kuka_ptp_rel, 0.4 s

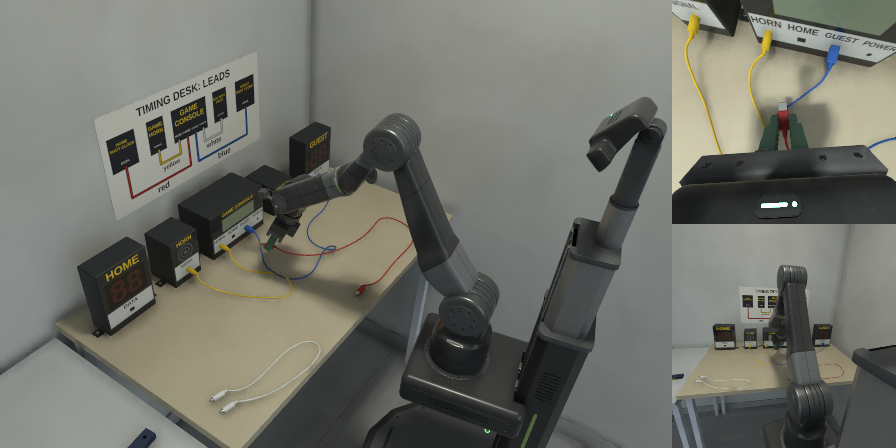R joints 5 40 84 10 32 -20, 647 -99 73, 41 5 -91, 12 -99 0, 14. Torso joints 370. Base. Camera 11 1055 1131, 28 -75 -60, -92 -38 4

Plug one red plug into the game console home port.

PTP_REL {A1 -2.73, A2 6.97, A3 -7.82, A4 -14.99, A5 0.05, A6 29.29}
GRIP(7.0)
